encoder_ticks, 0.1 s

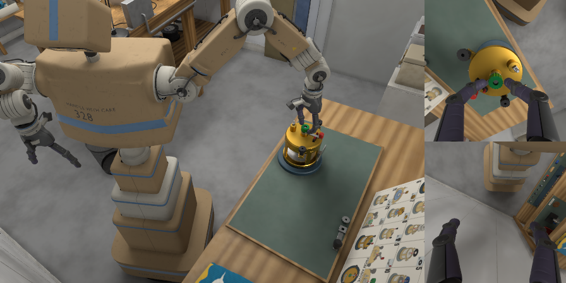R joints 134 13 -95 121 -70 38 114, 265 -101 286, 0 0 -100, 0 100 0, 126, tips 0 -74 146, 0 74 147. L joints 10 142 -103 102 0 38 111, -42 672 198, 0 0 -100, -85 -52 0, 32, tips 0 24 146, 0 -24 147. Torso joints 486. Base. Camera 773 534 999, -66 -17 -74, -16 98 -8
3575,2193,965,3430,1256,2475,3342,126,0,-74,146,0,74,147,2157,3660,879,3214,2047,2484,3315,32,0,24,146,0,-24,147,486,0,0,2048

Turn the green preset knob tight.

3576,2193,965,3429,1256,2476,3342,126,0,-74,146,0,74,147,2214,3669,909,3213,1948,2482,3639,32,0,24,146,0,-24,147,486,0,0,2048
